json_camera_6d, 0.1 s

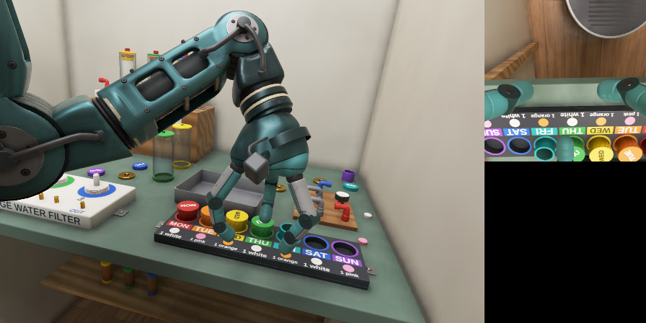R 24 94 386, -9 94 32, -71 -29 64, 68, tips 0 -42 149, 37 21 150, -37 21 149. Base. Camera 317, 9 -95 -31
{"arm": {"position": [0.024, 0.094, 0.386], "rotation": [-0.696, 0.166, -0.699, -0.712, -0.287, 0.641], "gripper": 0.068, "thumb": [0.000, -0.042, 0.149], "index": [0.037, 0.021, 0.150], "middle": [-0.037, 0.021, 0.149]}, "base": [0.000, 0.000, 0.000]}

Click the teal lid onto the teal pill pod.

{"arm": {"position": [0.025, 0.094, 0.387], "rotation": [-0.696, 0.164, -0.699, -0.712, -0.287, 0.641], "gripper": 0.068, "thumb": [0.000, -0.042, 0.150], "index": [0.037, 0.022, 0.150], "middle": [-0.037, 0.021, 0.150]}, "base": [0.012, 0.000, -0.056]}
